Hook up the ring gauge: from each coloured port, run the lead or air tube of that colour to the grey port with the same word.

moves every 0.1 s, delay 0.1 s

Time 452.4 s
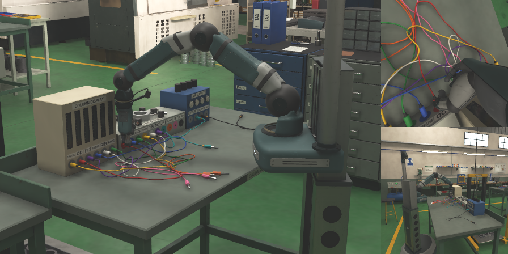C517 R446674794513580559485560421014t517527606i517568607m506544574e513572758

R541503533493499487500
R542502531492499487500
R544502529491499488500
R545503527490499488500
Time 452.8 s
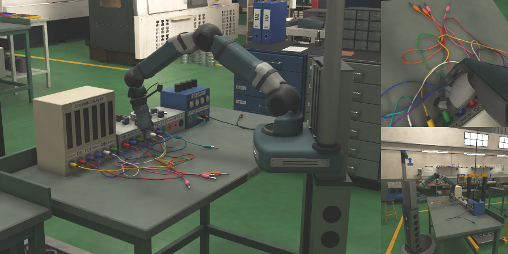C517 R465675809527582550497552415014t517527606i517568607m506544574e515574768

R546503524488499489500
R546502521487500489500
R547502519487500490500
R548503517485500491500
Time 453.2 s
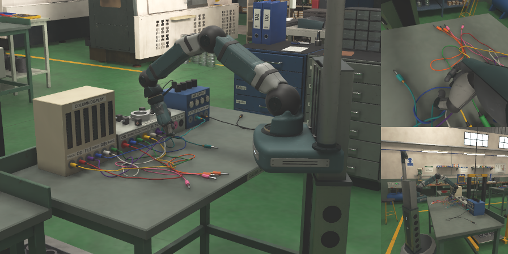C517 R486676819540585535506536407014t517527606i517568607m506544574e520577778

R550503514484501492500
R549504512484501493500
R546509508484501495500
R539517505486501496500
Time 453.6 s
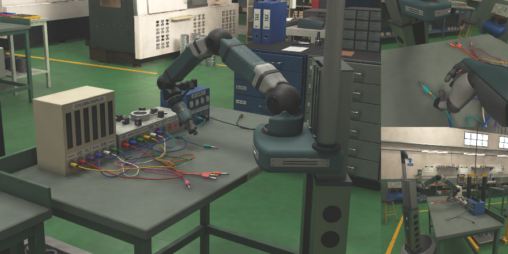C517 R509677824549586514507512401014t517527606i517568607m506544574e526581789

R523524502491501497500
R509526501496501498500
R502517499
hold
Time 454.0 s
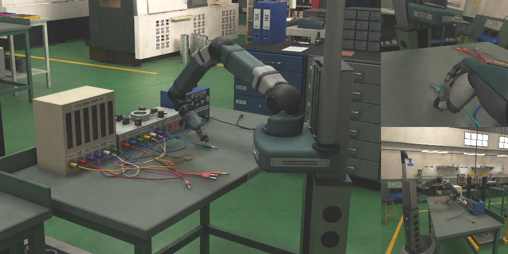C517 R518687825552586502506499400014t517527606i517568607m506544574e529589796

hold
hold
hold
R500501500
R499509500
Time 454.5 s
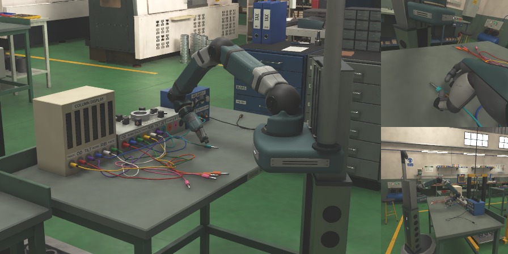C517 R518688825552586503506500400014t517527606i517568607m506544574e529590796

R499517500500499501500
R499520500
R500517500
R501510500
